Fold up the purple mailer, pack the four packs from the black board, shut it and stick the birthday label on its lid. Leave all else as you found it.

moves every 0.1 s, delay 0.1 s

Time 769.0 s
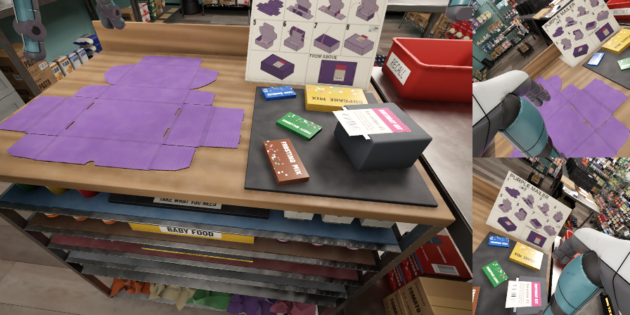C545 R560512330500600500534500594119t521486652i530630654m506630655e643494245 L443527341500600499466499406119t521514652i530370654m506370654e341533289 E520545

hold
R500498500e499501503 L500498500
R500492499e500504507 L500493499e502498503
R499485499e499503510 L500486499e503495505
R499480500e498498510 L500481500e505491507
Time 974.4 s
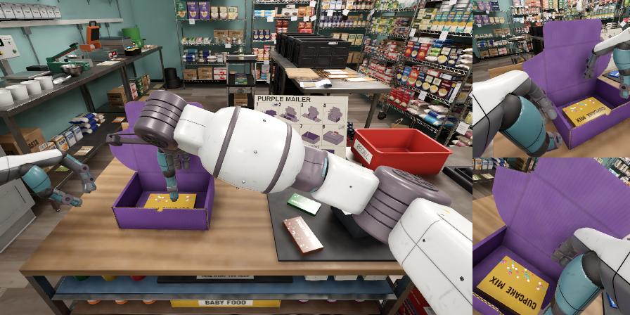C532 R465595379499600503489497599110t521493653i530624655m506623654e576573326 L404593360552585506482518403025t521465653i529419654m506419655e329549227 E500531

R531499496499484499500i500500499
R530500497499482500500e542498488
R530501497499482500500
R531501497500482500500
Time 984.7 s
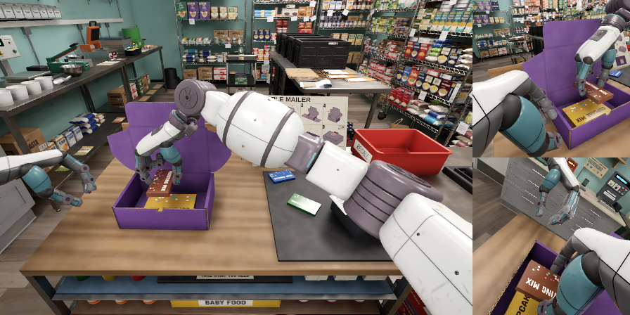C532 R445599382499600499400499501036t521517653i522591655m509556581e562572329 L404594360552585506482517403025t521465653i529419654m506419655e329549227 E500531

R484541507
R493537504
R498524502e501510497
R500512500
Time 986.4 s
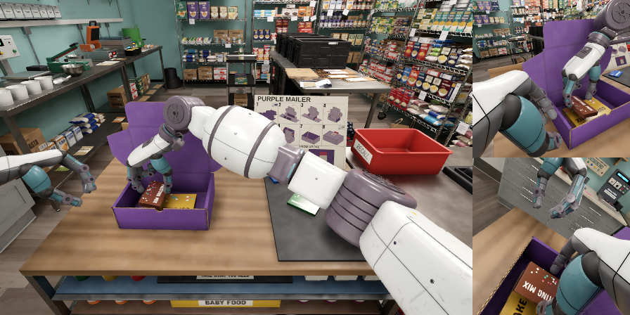C532 R442603383498600500400498502037t522517653i522592654m509556581e564572328 L404594360552585506482518403025t521465653i529419654m506419655e329549227 E500531

R539480491500507500500t500499500i500505500m500499508
R547490491499511500500t500496500i500506500m500499509
R551494492499514500500t500496500i500506500m500500506
R553499493499516500500t500497500m500500504e554501484
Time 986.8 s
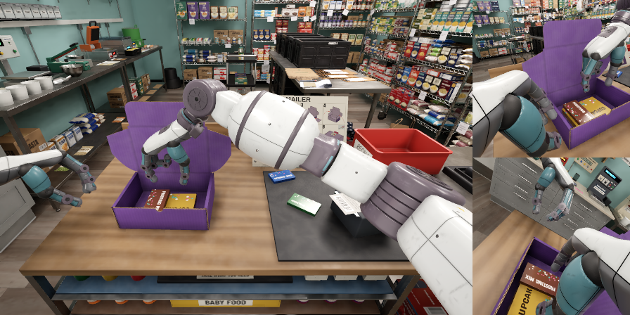C532 R460595379498600501401498516043t522513653i522599654m509554590e585572325 L404593360552585506482518403025t521465653i529419654m506419655e329549227 E500531

R553499494499517500500t499500500i500501500e553499482
R553499494499517500500i499501500e551499480
R553501494499517500500i500501500m500500501e549500478
R551500495500518499500i500501500
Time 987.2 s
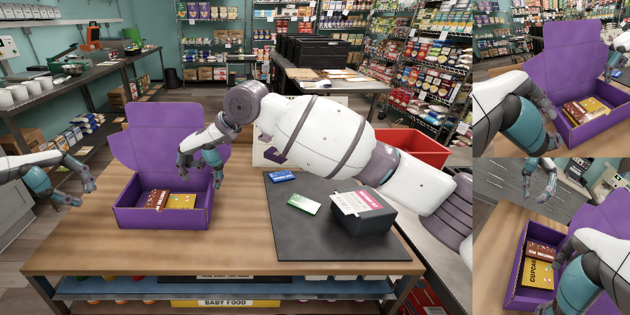C532 R483594376498600501408498540046t521512653i521603655m509554592e608572316 L404594360552585506482518403025t521465653i529419654m506419655e329549227 E500531

R549501496500518499500t500499500i500502500
R543500498499518500500t500498500i500502500
R537501500499518500500i500502500
R529501502500518499500
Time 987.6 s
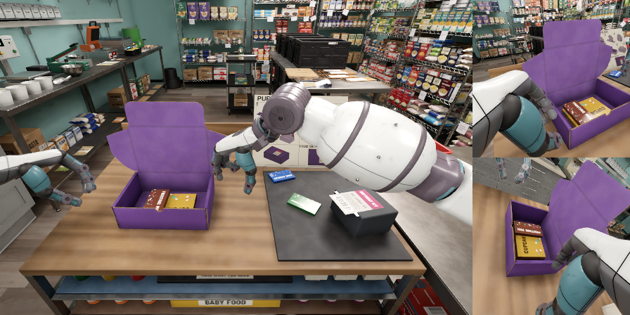C532 R503594375498600501423498564048t521511653i521605655m509554593e623571306 L404593360552585506482518403025t521465653i529419654m506419655e329549227 E500531

R524501503500518499500
R520500504500518499500e510495493
R518500504500518500500e508495494
R517500504500518500500e506497496
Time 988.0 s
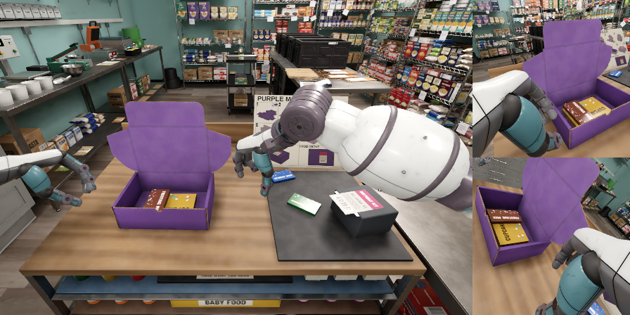C532 R514595376499600501443498582049t521511653i521605655m509554593e628570302 L404593360552585506482518403025t521465653i529419654m506419655e329549227 E500531

R518502505500519499500e505499497
R518501505500519499500e503498498
R518500505500518499500
R518501504500518499500
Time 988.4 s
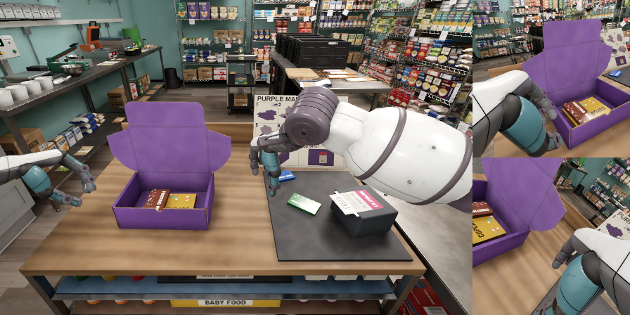C532 R522595378499600501469499595049t521511653i521605655m509554593e630570301 L404593360552585506482518403025t521465653i529419654m506419655e329549227 E500531

R518501504500518499500
R518500505500518500500
R518500505500519500500
R518501505500519499500
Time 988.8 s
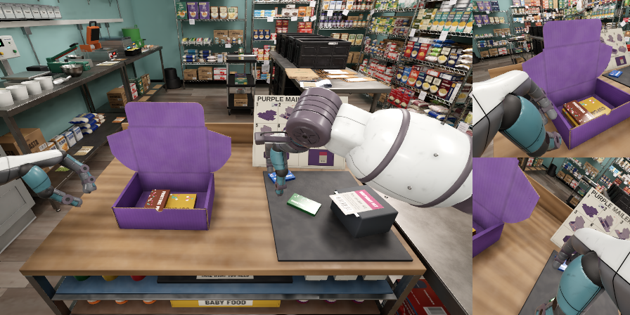C532 R530595380499600501496499600049t521511653i521605655m509554593e631570301 L404594360552585506482517403025t521465653i529419654m506419655e329549227 E500531

R517501505500518499500e497497503
R517500505500518499500e498496503
R518500505500519499500
R518501505500519499500
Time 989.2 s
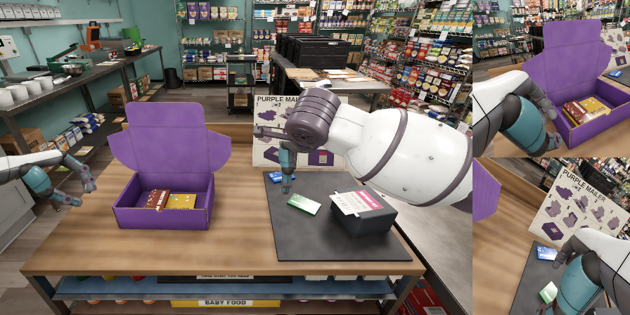C532 R538595382499600501524499597049t521511653i521605655m509554593e630570301 L404594360552585506482517403025t521465653i529419654m506419655e329549227 E500531

R518501505500518499500
R518504505500517499500
R519508505500515499500
R519517505499512499500e501504498
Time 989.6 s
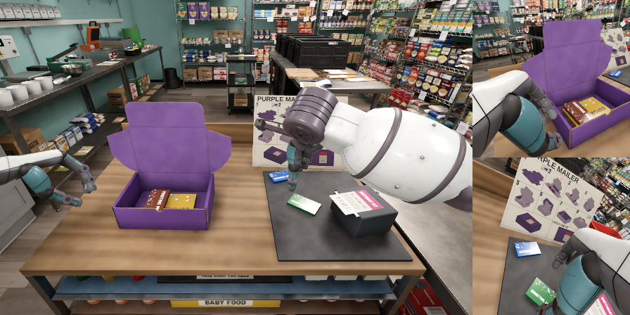C532 R546597384500600502549499587049t521511653i521606655m509554593e629571302 L404594360552585506482517403025t521465653i529419654m506419655e329549227 E500531

R518525504499509499500e504507495
R514536503500505499500e505513492
R509540502e504516491
R504527501500501500500e502511494
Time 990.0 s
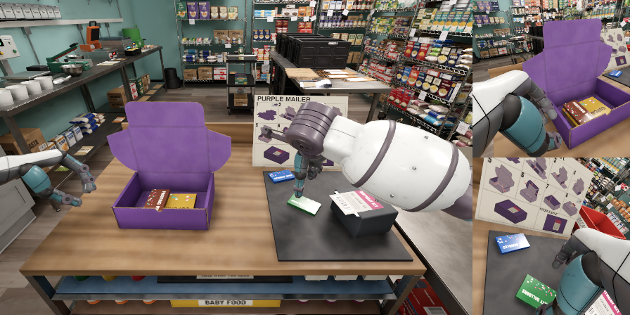C532 R553609386501600501559499581049t521511653i521606655m509554593e630576299 L404593360552585506482517403025t521465653i529419654m506419655e329549227 E500531

R501509501
hold
hold
hold
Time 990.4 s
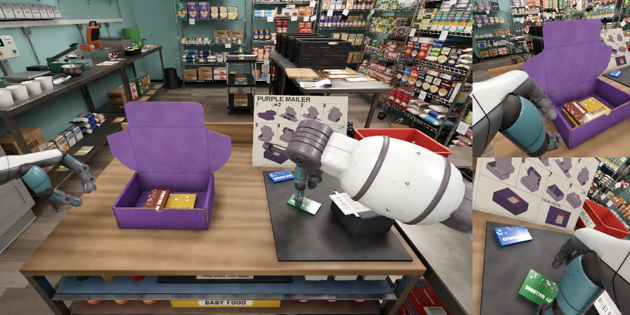C532 R553614386501600501559499581049t521511653i521606655m509554593e630577298 L404594360552585506482517403025t521465653i529419654m506419655e329549227 E500531

R501500500
R501506500
R500517500
R500522500
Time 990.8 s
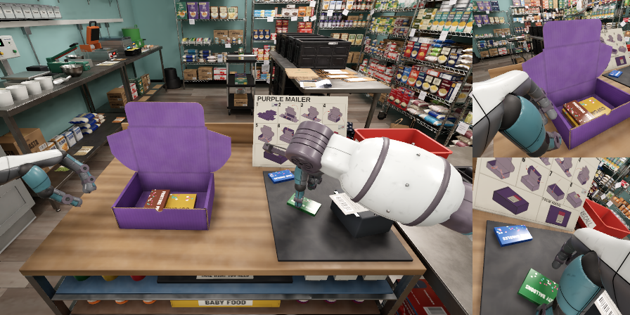C532 R553617386501600501559499581049t521511653i521606655m509554593e630579298 L404594360552585506482517403025t521465653i529419654m506419655e329549227 E500531

R500519500
R500512500
R499506499
R500503499t500504500i500496500
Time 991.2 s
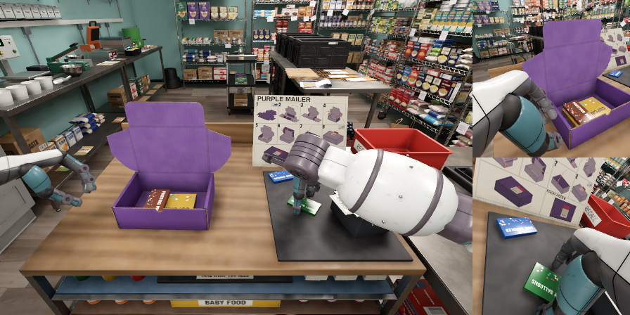C532 R553622386500600501559499581049t521511653i521606655m509554593e630581297 L404593360552585506482518403025t521465653i529419654m506419655e329549227 E500531

Rt500507500i500493500
R500502500t500511500i500490500
Rt500512500i500490500
Rt501512500i501489500
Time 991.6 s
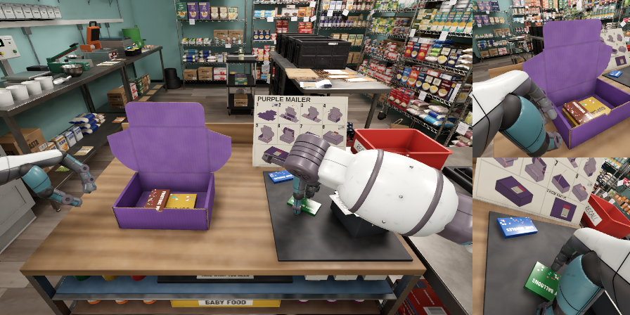C532 R553622386500600501559499581038t521517653i521596655m509554593e630581297 L404594360552585506482518403025t521465653i529419654m506419655e329549227 E500531

R501502500t500511500i500495500
Rt501500500i500499500
R501501500t500502499i500497499m500500499
Rt501504499i501494499m500499496
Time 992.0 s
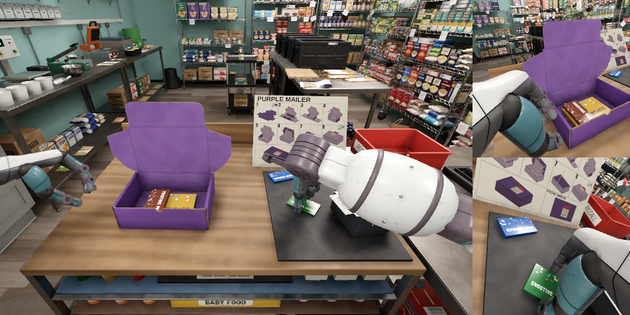C532 R553622386500600501559499581034t522519653i522592655m509554593e630581297 L404594360552585506482517403025t521465653i529419654m506419655e329549227 E500531

R500501500t500505499
Rt500507500i501495500m500500496
R500501500m500500496
Ri501495500m500500496
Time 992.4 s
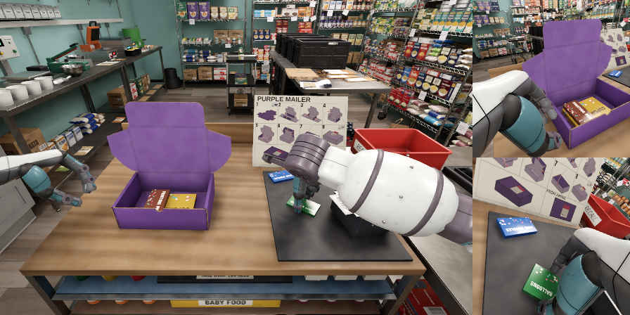C532 R553622386500600501559499581033t522519653i522591655m509554587e630581297 L404593360552585506482518403025t521465653i529419654m506419655e329549227 E500531

Rt500507499i501494499m500500496
hold
R500495500m500501497
R500484500
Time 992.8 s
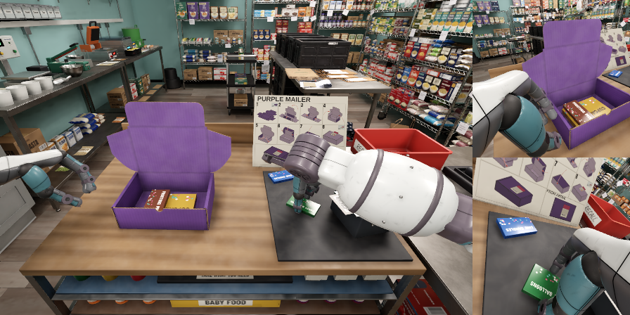C532 R553621386501600501559499581033t521519653i522591655m509554583e630581297 L404594360552585506482517403025t521465653i529419654m506419655e329549227 E500531

R499472500
R497464500
R492460499e495483511
R484462496500499499500e491482514
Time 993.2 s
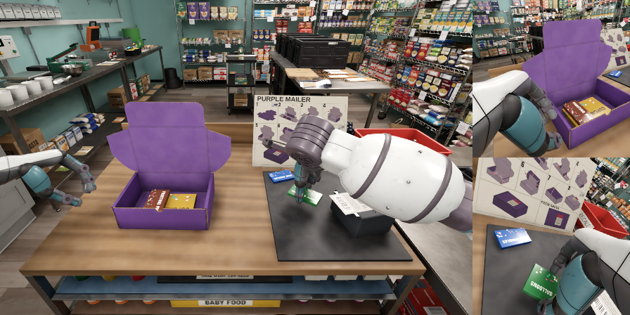C532 R552607386500600501559499581033t521520653i522591655m509555582e629576300 L404593360552585506482517403025t521465653i529419654m506419655e329549227 E500531

R475468494500496499500
R466477492500493500500
R459485491500490500500
R453491490500487500500e479497516
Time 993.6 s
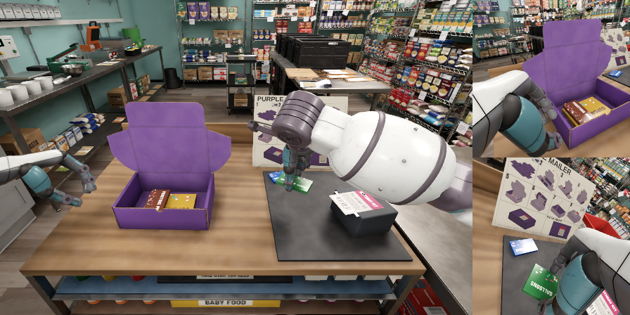C532 R538596382501600502551498586033t521520653i522591655m509555582e622572307 L404594360552585506482517403025t521465653i529419654m506419655e329549227 E500531

R451496489499484500500e479497515
R450498489499483500500e480499514
R451498490500483500500e479501513
R451499491500483501500e477501513
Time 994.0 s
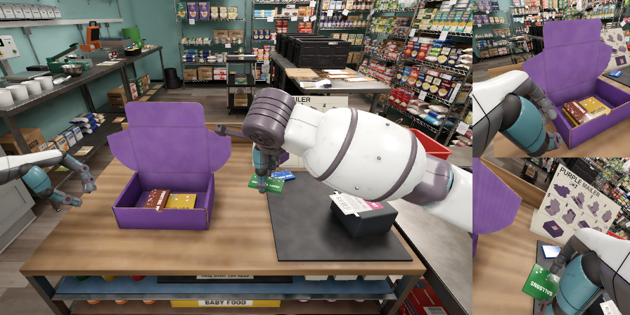C532 R516595378501600501528498596033t521520653i522591655m509555582e612572313 L404594360552585506482517403025t521465653i529419654m506419655e329549227 E500531

R450499495500485501500e473501514
R449501499500489501500e467501516
R448501503500491501500e463500517
R448502505500493501500e461500516
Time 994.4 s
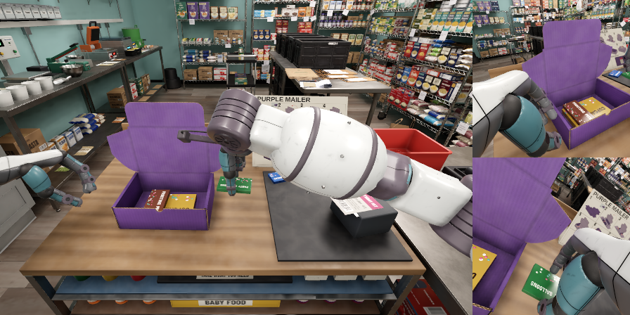C532 R494595377501600501510499599033t521520653i522591655m509555582e598572320 L404594360552585506482517403025t521465653i529419654m506419655e329549227 E500531

R449503508500494501500e459500515
R450506509501495501500e459501513
R455514510501496500500e462505509
R462522511e468509505
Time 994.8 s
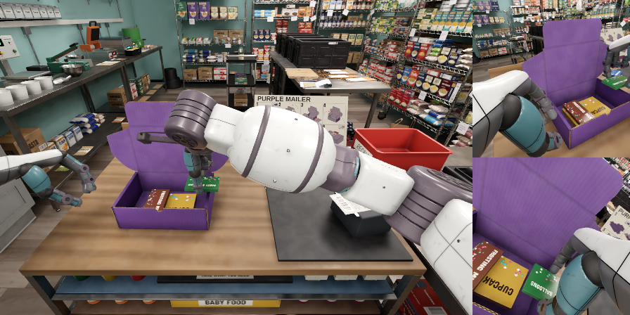C532 R473598381501600501503499600033t521520653i522591655m509555582e580572326 L404593360552585506482517403025t521465653i529419654m506419655e329549227 E500531

R473532509500499501500e478514501
R483542507e488521497
R492537505501500501500e495518496
R498525502
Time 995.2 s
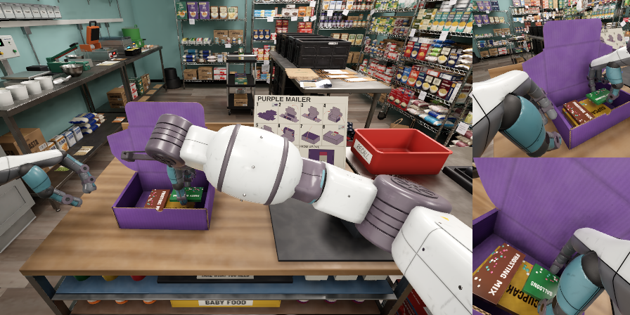C532 R464613383501600500501500600033t521520653i522591655m509555582e573578325 L404594360552585506482517403025t521465653i529419654m506419655e329549227 E500531

R501512500
R501510499
R501508500
hold
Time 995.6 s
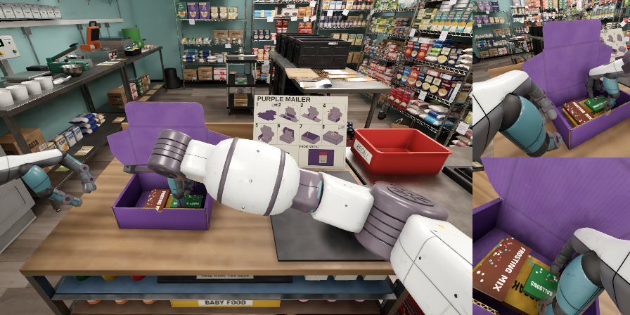C532 R464618384500600501502499600033t521520653i522591655m509555582e573581325 L404593360552585506482517403025t521465653i529419654m506419655e329549227 E500531

hold
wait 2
R500500500t501503500i500497500
R500501500t500501500i500499500
Rt500499500i500501500
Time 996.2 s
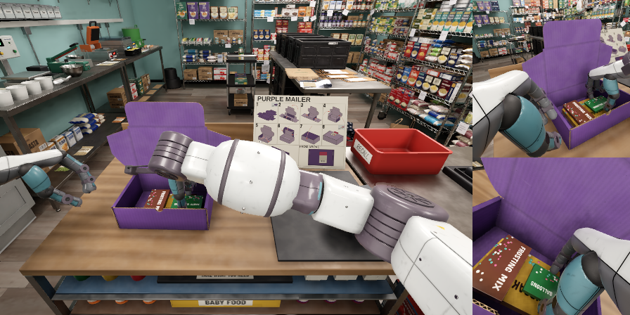C532 R464618384500600501502499600033t522519653i522592655m509555582e573581324 L404593360552585506482517403025t521465653i529419654m506419655e329549227 E500531

hold
Rt500499500i500501500
Rt500498500i500501500
Rt500495500i500505500m500500501
Rt500494500i500508500m500499505
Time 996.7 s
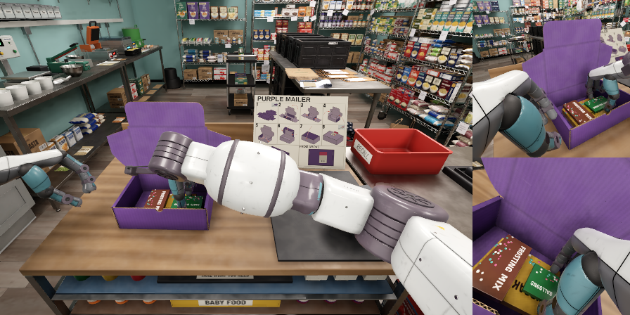C532 R464618384500600501502499600038t521516653i522595655m509555582e573581324 L404593360552585506482517403025t521465653i529419654m506419655e329549227 E500531

Rt500497500i499507500m500500507
Rt500501500m500500507
Rm500500506
Rt500501500
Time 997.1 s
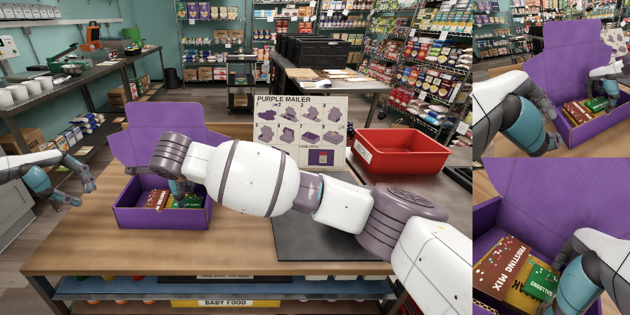C532 R464618384500600501502499600043t521514653i521601655m509554591e573581324 L404593360552585506482517403025t521465653i529419654m506419655e329549227 E500531

R501489500
R503469499
R508456497t500499500i500501500e506478505
R514458493e512478504
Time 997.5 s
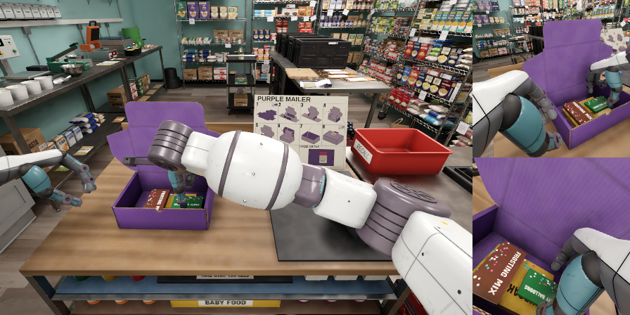C532 R466607383500600502502498600043t521514653i521602655m509554592e575576326 L404594360552585506482517403025t521465653i529419654m506419655e329549227 E500531

R523466491500499500500e521484500
R533475489500498500500e531491495
R542483489499498500500e539494491
R547492489499497500500e546498486
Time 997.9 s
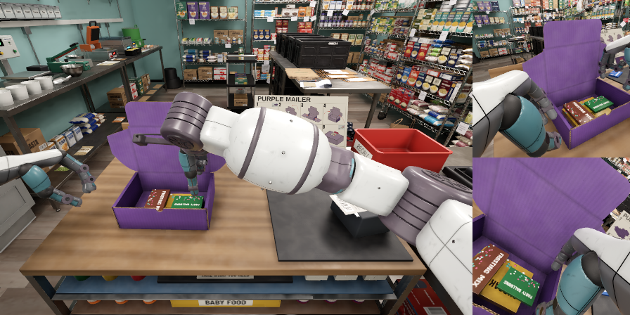C532 R479595379500600502500498600044t521514653i521602655m509554592e588571324 L404593360552585506482518403025t521465653i529419654m506419655e329549227 E500531

R549497491499496500500t500499500i500501500e549500482
R550499495499495499500e549500479
R548501502499495499500t500497500i500503500e546501478
R545501511499494500500e539499479
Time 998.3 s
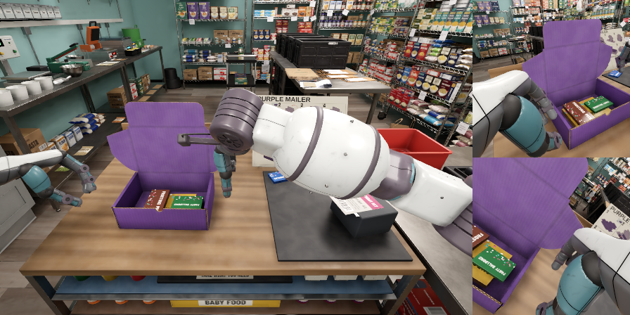C532 R500594377500600502493498600046t521513653i521603655m509554592e608571316 L404593360552585506482518403025t521465653i529419654m506419655e329549227 E500531

R540502521499494500500e532498482
R537501530500494500500e524497486
R534502536500494500500e518497489
R532502540500494500500e513497492
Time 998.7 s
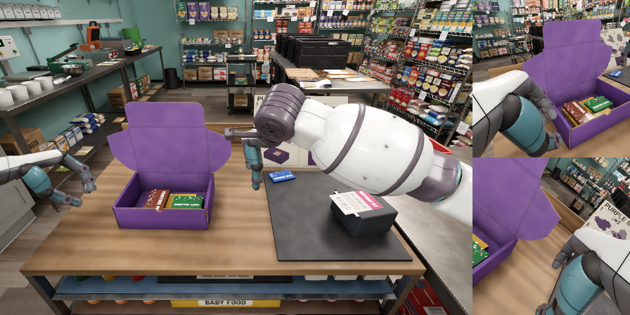C532 R516595388500600501483499599048t521511653i521605655m509554592e619570309 L404594360552585506482518403025t521465653i529419654m506419655e329549227 E500531

R532501542500494500500e509496495
R532501542500493500500
R531502542501494501500
R530506540501495501500
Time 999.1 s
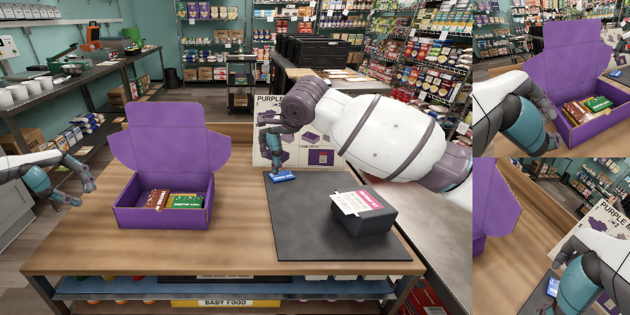C532 R530595407500600501474499596048t521511653i521605655m509554592e622569308 L404593360552585506482518403025t521465653i529419654m506419655e329549227 E500531

R527514536500495500500
R523522531501496500500
R517532523e499510498
R510541514501499500500e499514497
